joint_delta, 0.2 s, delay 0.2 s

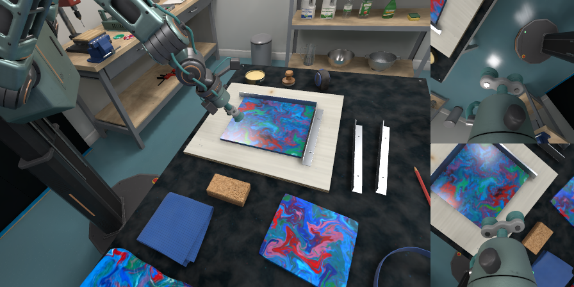R joints 136 6 -20 108 -12 0 158, 598 -402 1059, 48 -10 -87, 11 -98 18, 40. L joints 143 -2 51 104 33 -41 93, 457 -25 1159, 1 -8 -100, -95 30 -3, 40. Torso joints 762. Camera 427 -884 1472, 14 69 -71, 93 -34 -15

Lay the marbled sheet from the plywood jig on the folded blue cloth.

R379465538362512540469500 L501501500499500498500500 T499
